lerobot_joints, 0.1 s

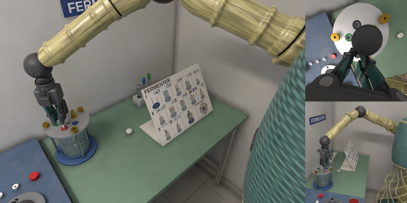R joints 114 -4 38 67 -39 -58 95, 876 111 254, 0 0 -100, -78 -62 0, 18. Torso joints 749. Base. Camera 208 408 784, 46 -66 -59, -83 -56 -2
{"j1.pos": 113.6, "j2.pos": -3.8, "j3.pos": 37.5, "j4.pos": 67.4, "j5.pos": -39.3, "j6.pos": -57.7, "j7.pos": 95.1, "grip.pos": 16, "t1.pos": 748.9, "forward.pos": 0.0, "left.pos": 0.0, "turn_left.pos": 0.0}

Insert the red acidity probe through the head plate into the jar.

{"j1.pos": 111.9, "j2.pos": -3.9, "j3.pos": 37.4, "j4.pos": 67.1, "j5.pos": -40.5, "j6.pos": -56.4, "j7.pos": 95.7, "grip.pos": 0, "t1.pos": 748.4, "forward.pos": -0.1, "left.pos": 0.0, "turn_left.pos": 0.0}
